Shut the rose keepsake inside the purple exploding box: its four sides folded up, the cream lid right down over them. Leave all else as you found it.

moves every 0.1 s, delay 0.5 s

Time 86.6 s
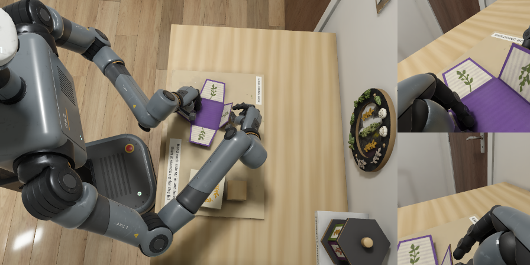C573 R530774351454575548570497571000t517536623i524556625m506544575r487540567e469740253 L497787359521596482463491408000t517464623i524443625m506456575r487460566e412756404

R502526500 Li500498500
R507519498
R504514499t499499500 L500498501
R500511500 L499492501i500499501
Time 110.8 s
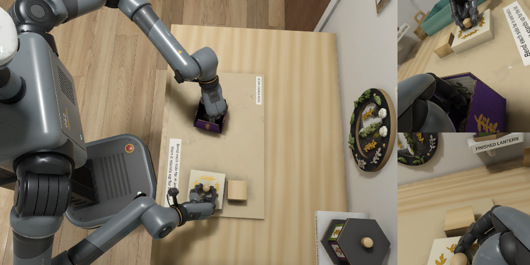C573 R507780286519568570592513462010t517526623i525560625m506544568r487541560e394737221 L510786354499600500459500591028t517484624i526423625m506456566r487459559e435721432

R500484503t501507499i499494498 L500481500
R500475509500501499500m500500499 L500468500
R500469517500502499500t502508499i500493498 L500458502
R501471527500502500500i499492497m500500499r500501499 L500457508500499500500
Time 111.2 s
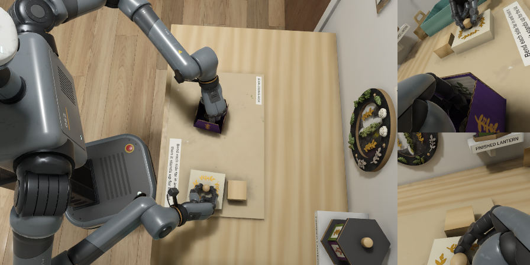C573 R507780286519568570592513462010t517526623i525560625m506545566r487542558e394737221 L510785354500600500459500591028t517484624i526423625m506456573r487460566e435721432

R502476535500502500500t502510498i499491497e520522514 L500462515499498501500
R503479540500502500500e525524518 L502474525497496504500e492483513
R503480541500502500500t502511498i499489497e529524522 L503485534494493508500
R503482541500502500500e530523525 L503493538492491511500
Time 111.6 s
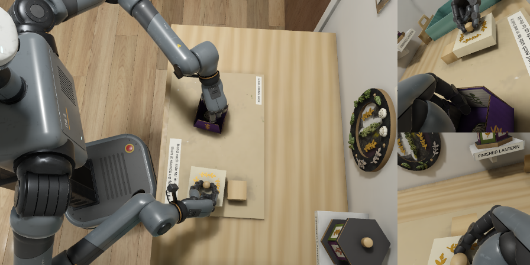C573 R507772289520568570591513461010t516526623i525560625m506545565r487542558e395737221 L511775354500600500459500591028t517484624i526423625m506456575r487460567e435718433

R502486542e531522528 L502498538491489513500
R502491543500501500500e530520531 L503499538491488513500
R503497544500502500500e528518533 L503499538491488513500
R503500544500502500500e525515535 L502499538491488513500
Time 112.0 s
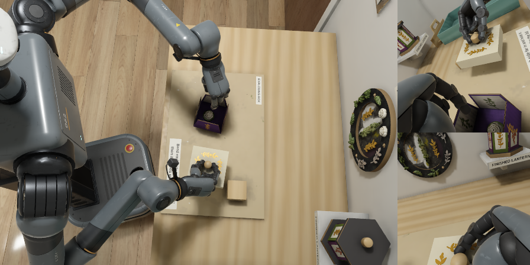C573 R508762304523568570590513458009t516526624i525560625m506545564r486543557e402745227 L511761362496600497455501589028t517484624i526423625m506456575r487460567e433711438

R503501545500502500500e523512536 L502500535492488513500
R503500544501502500500e521509536 L501500528494491510500
R502500542e519507534 L501499519496494506500
R501501532500501500500e514504527 L500500509498497503500
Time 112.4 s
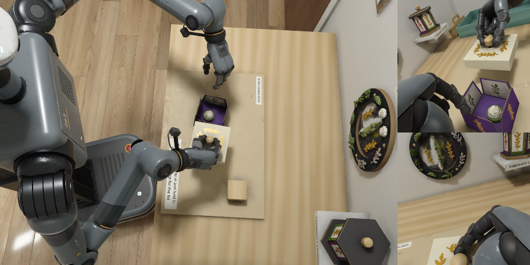C573 R509757320524568569589513456009t516526624i525559625m506545564r486543557e415755239 L511759376482597484442503582028t517484624i526423625m506456575r487460567e428709442

R501501522 L500500502
R500500510
R500499502
hold
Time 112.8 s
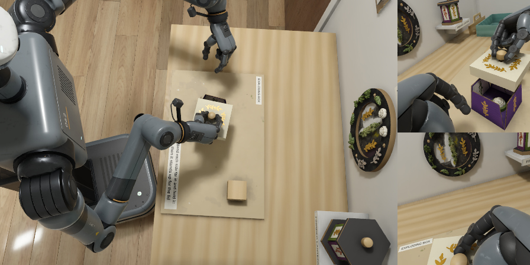C573 R511757342527568568587513453009t516526624i525559625m506545564r486543557e426761254 L512758391469589467429501570028t517484624i526423625m506456575r487460567e425708444

hold
R502503501500502502500
R503507502500503503500
R502510501
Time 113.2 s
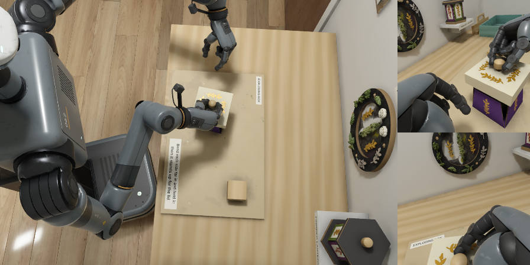C573 R512758350527568568587513452009t516526624i525559625m506545564r486543557e430762263 L512758393468588466427500569028t517484624i526423625m506456575r487460567e425708444

R500513500500501501500t503511497m500501499
R499514499
R499514500
R499513500
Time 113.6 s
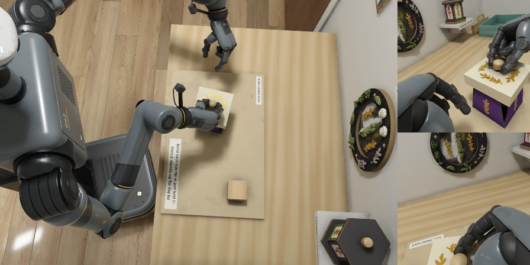C573 R512759350527569567586514451009t516526624i525559625m506545564r486543557e430762264 L512758392468588466427500569028t517484624i526423625m506456575r487460567e425708444

R499511500
R500506500
hold
hold
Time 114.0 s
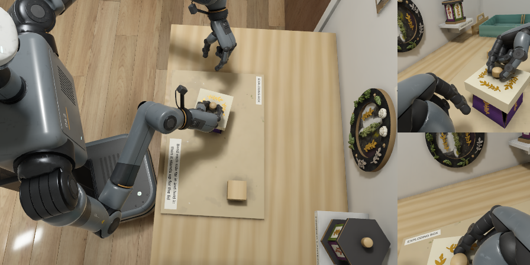C573 R512764350527569567585516449009t516526624i525559625m506545563r486543557e429762264 L512758392468588466427500569028t517484624i526423625m506456575r487460567e425708444

R500502500
Rt502509498i499493497
Rt501503499i500498499
R500501500t500499500i500501500
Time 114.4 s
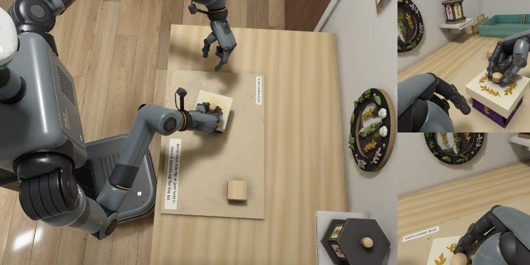C573 R512767350527569567585515450010t517526623i525559625m506546563r486543557e427762263 L512758392468588466427500569028t517484624i526423625m506456575r487460567e425708444

R500500500t500499500i500501500
R500499500t500498500i500502500
R500498500t500498500i500502500e504499498
R500496500t500497500i500502500
R499491498t500493500i501510500m500499504r500499504
R498484496t500488500i501515500m500500506r500499505
R497475491t500485500i502518500m500500506r500499505
R495467486t500490500m500500506r500499505
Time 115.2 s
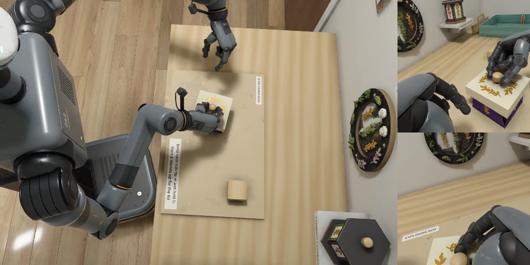C573 R512767351527569567585516449013t517524623i525562625m506546563r486543557e427762263 L512758392468588466427500569028t517484624i526423625m506456575r487460567e425708444

R492463481t500497500m500499505r500499504e503499496
R491464478m500499504r500499504e503499494
R493472480e502499495
R495482486e501500497
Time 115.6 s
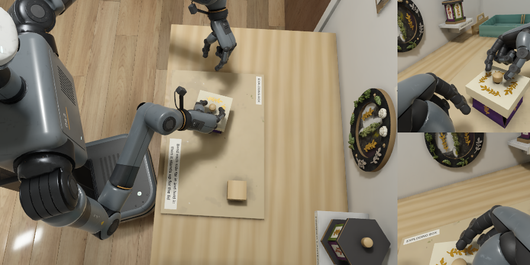C573 R512764350527569567585516449024t517517624i526571625m506545567r487542560e428762263 L512758392468588466427500569028t517484624i526423625m506456575r487460567e425708444

R497491493m500500501
hold
hold
hold
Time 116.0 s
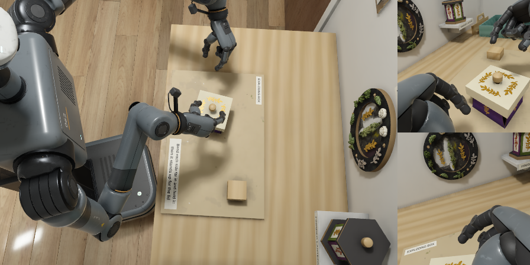C573 R508747341527569567585516449038t517509624i527583625m506544574r487541566e429762262 L512758392468588466427500569028t517484624i526423625m506456575r487460567e425708444

hold
hold
hold
hold
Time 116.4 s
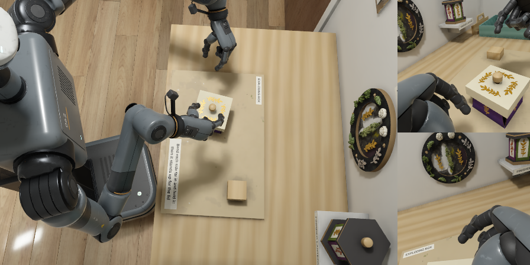C573 R507744338527569567585516449038t517509624i527583625m506544575r487540567e430762261 L512758392468588466427500569028t517484624i526423625m506456575r487460567e425708444

hold
hold
hold
hold
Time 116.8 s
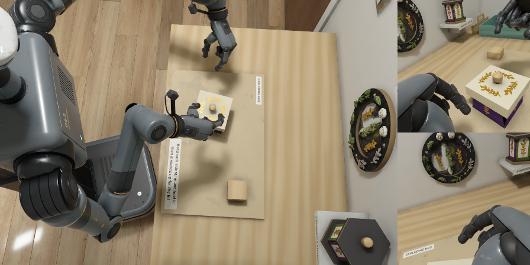C573 R507744338527569567585516449038t517509624i527583625m506544575r487540567e430762261 L512758392468588466427500569028t517484624i526423625m506456575r487460567e425708444

hold
hold
hold
hold
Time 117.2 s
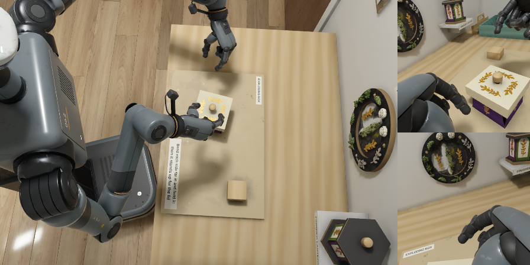C573 R507744338527569567585516449038t517509624i527583625m506544575r487540567e430762261 L512758392468588466427500569028t517484624i526423625m506456575r487460567e425708444

done
